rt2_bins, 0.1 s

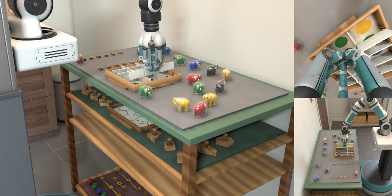R 511 -31 78, 4 -2 -100, 2 100 -2, 10, tips 0 -10 146, 11 -3 147, 7 12 147, -8 12 146, -10 -3 148. Base. Camera -309 -1164 522, 53 76 -38, 82 -57 0

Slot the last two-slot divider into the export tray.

0 128 127 126 128 128 128 255 128 128 128 129 128 128 128 128 128 128 128 128 128 128 128 128 128 128
